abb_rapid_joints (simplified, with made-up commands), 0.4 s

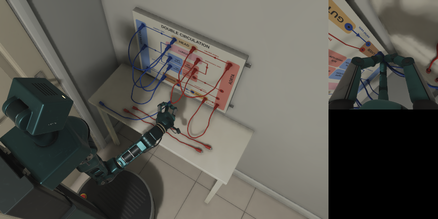R joints 18 -5 119 29 -31 -144, 550 -11 106, 78 52 -34, -62 72 -32, 6, tips 0 -10 150, 10 6 151, -10 6 150. Torso joints 515. Base. Camera 30 -455 1262, 37 33 -87, 64 -76 -2
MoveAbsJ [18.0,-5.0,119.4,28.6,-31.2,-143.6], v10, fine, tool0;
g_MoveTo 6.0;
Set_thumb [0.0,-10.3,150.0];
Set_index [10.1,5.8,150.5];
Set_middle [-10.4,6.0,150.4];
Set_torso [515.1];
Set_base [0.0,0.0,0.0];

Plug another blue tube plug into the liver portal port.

MoveAbsJ [15.0,3.2,105.3,45.0,-22.6,-152.2], v200, fine, tool0;
g_MoveTo 0.0;
Set_thumb [0.0,-9.5,149.8];
Set_index [5.8,3.5,148.6];
Set_middle [-6.1,3.7,148.6];
Set_base [0.1,0.0,0.0];
